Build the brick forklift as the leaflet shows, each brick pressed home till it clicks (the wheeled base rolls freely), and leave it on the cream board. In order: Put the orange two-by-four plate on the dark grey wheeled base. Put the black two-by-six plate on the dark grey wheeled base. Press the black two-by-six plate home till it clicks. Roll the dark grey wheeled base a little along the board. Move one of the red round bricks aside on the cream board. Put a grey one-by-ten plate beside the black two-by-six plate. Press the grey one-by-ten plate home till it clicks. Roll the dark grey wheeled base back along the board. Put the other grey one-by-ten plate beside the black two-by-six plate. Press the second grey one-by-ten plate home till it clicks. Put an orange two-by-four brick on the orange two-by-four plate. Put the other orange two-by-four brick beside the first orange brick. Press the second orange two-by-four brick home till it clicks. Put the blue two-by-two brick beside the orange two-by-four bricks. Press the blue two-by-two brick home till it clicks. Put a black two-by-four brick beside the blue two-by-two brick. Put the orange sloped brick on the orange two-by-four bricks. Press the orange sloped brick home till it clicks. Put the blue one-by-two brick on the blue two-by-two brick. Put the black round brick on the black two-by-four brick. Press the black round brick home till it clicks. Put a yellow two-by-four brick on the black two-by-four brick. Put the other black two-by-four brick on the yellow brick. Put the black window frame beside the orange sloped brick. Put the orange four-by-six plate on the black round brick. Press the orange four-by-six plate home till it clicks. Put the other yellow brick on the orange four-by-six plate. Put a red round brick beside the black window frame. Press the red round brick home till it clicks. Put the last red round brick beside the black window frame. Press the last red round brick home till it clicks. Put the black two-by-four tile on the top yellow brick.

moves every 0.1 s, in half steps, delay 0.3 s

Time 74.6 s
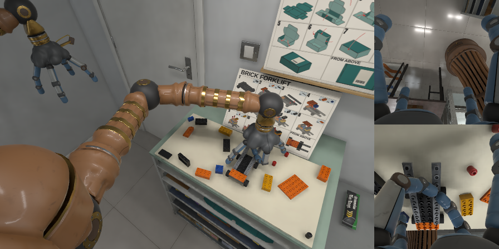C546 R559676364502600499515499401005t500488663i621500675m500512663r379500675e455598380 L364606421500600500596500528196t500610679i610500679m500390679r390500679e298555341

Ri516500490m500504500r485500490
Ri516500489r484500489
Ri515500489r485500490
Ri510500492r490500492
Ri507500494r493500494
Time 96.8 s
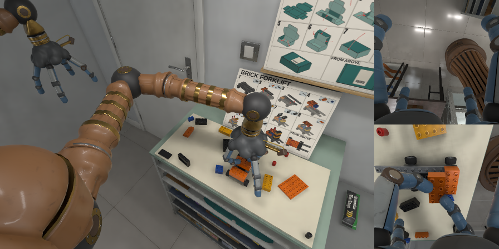C546 R541664350500600501401500485025t500477663i632500668m500522663r369500668e443586382 L364606421500600500596500528196t500610679i610500679m500390679r390500679e298555341

R500510500499500502500
R500522500497500503500
R499524498
R497518495
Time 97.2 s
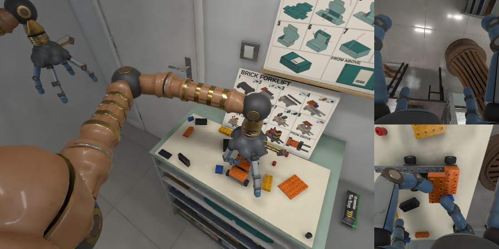C546 R541665351499600500401499485025t500477663i632500668m500522663r369500668e444587382 L363605421500600500596500528196t500610679i610500679m500390679r390500679e298555341

R497512495
R497506495
hold
hold
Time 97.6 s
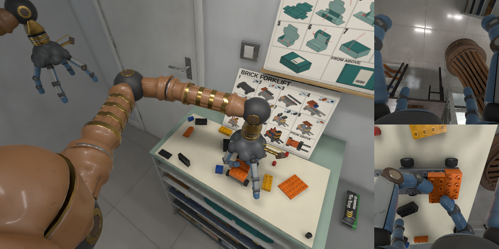C546 R541670350498600499401498485025t500477663i632500668m500522663r369500668e444589382 L364606421500600500596500528196t500610679i610500679m500390679r390500679e298555341

hold
R499500498498500499500
hold
R499502498
R499504498
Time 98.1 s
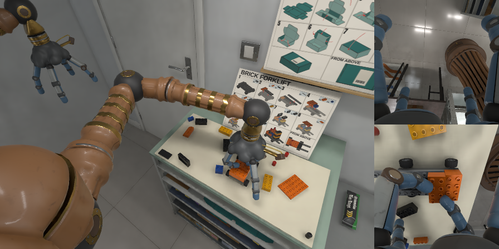C546 R541670350499600498401498485025t500477663i632500668m500522663r369500668e444590382 L364606421500600500596500528196t500610679i610500679m500390679r390500679e298555341

R499506498
R499510498
R499514498e496518499
R499518498
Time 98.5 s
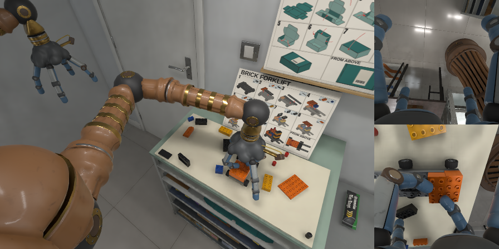C546 R541671350499600498401498485025t500478663i632500668m500523663r369500668e444591382 L364605421500600500596500528196t500610679i610500679m500390679r390500679e298555341

R499522498
R499526498
R499528498
R499530498
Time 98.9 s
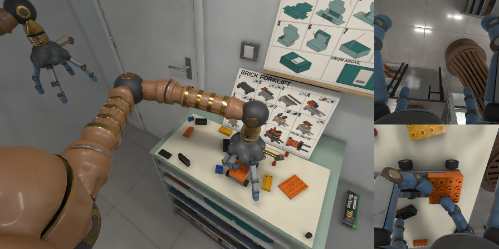C546 R541672350499600498401499485026t500477662i632500668m500523661r369500668e444592382 L363605420500600500596500528196t500610679i610500679m500390679r390500679e298555341

R499532498
hold
hold
R499514498t500501501m500498501
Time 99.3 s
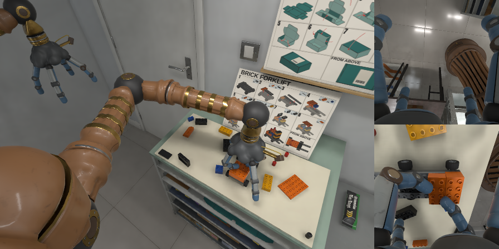C546 R541672350498600498401498485026t500477661i632500668m500523660r369500668e445592382 L363605420500600500596500528196t500610679i610500679m500390679r390500679e299555341

R499502498t500500501m500499500
R499496498t500499500m500501500
R499492498t500498500m500502500
hold
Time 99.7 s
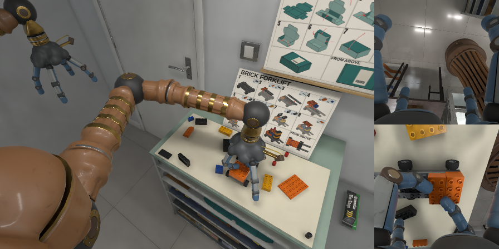C546 R541672350498600498401498485026t500477661i632500668m501523661r369500668e444592382 L364606421500600500596500528196t500610679i610500679m500390679r390500679e299556341

R497492495t500498500i504500497r495500497
Rt500497501i509500494m500502501r491500493
Ri511500492m500503502r489500492
Rt500498501i508500493r491500493
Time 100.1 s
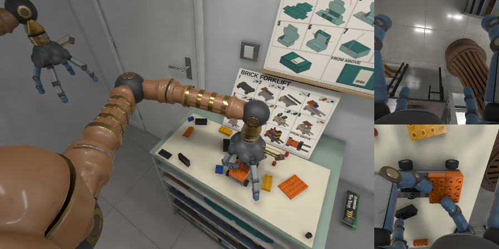C546 R541671350499600498401498485030t500475661i633500668m501525661r368500668e444591382 L364605421500600500596500528196t500610679i610500679m500390679r390500679e298555341

Rt500499501i505500496r494500495
hold
R499496498i502500498r498500498
R499492498t500503500m499498500
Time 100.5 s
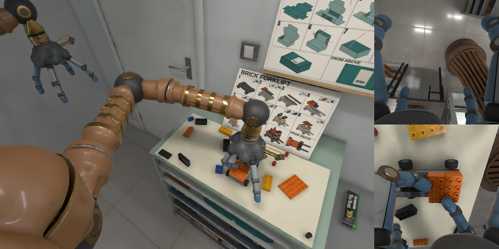C546 R541671350499600498401498485035t500472663i645500658m501527662r356500659e444591382 L364605421500600500596500528196t500610679i610500679m500390679r390500679e298555341

R499486498t500508500m499492500
R499482498t500512500m500489500
R497478497t500511500m500488500
R496478499t500501499i504500496m500497499r501500501
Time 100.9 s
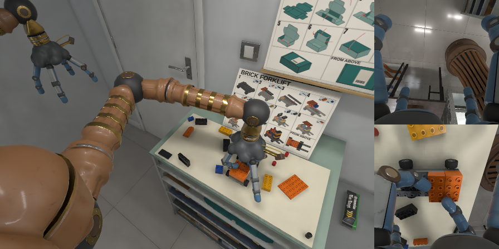C546 R541669350499600498401498485026t500478663i641500662m500523663r355500658e444590382 L364605421500600500596500528196t500610679i610500679m500390679r390500679e298555341

R494486500502500499500t500502499i502500499m500496498r504500504
R490498499505500497500t500501500i505500495m500501500r499500500
R492504500t500503499i504500497m500497499r502500501
R496504499i498500501r505500504
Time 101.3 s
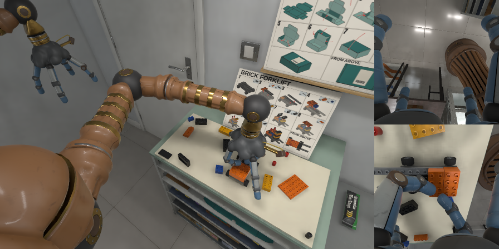C546 R540666351499600499401499485012t500484662i641500662m500516662r356500659e443588382 L364605421500600500596500528196t500610679i610500679m500390679r390500679e298555341

Ri492500506r507500506
Rr506500505
Ri494500505r507500505
Ri495500504r504500503
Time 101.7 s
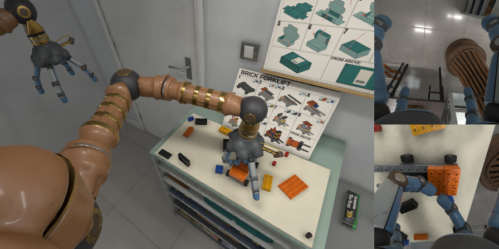C546 R540667351500600500401500485008t500486661i640500662m500514661r360500662e442588382 L364606421500600500596500528196t500610679i610500679m500390679r390500679e298555341

Ri496500503r504500503
R499504498i497500502r503500502
R501512498500502500500
R501512498
